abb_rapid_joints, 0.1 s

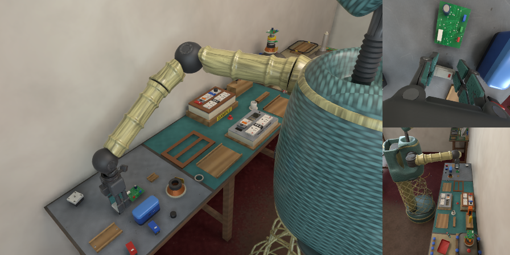R joints 94 4 59 83 -82 -61 2, 735 166 40, 0 -1 -100, -96 28 -1, 45. Torso joints 718. Camera 124 647 933, 38 -70 -61, -89 -44 -6
MoveAbsJ [93.9,4.3,59.4,82.7,-81.8,-61.3,1.8], vmax, fine, tool0;
g_MoveTo 44.5;
Set_torso [717.7];

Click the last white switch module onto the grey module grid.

MoveAbsJ [95.0,4.5,59.7,83.5,-81.1,-61.7,1.9], vmax, fine, tool0;
g_MoveTo 34.7;
